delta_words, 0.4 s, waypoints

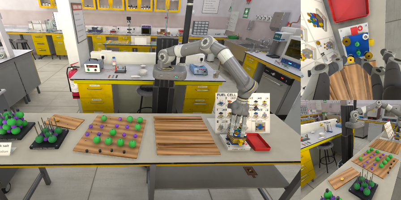R 549 643 840, 0 100 0, -22 0 -98, 19, tips 0 -23 175, 30 95 176, 0 19 178, -30 102 174. Base. Camera 775, 2 49 87, 100 -3 0

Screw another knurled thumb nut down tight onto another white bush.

R down 1 away 1 cw 33 close 15t500507498i500500500m500488496r500505496 B500500500
